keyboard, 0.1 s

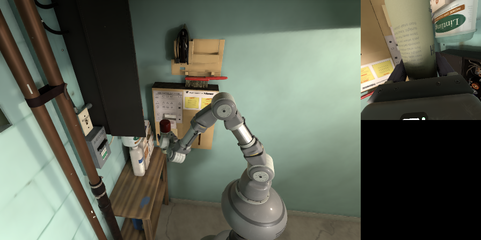R -91 681 863, -34 17 93, -94 0 -34, 68. Camera 1973, 0 55 83, 100 0 0

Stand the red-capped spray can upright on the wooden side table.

> a15 f18 s8 q2 x10
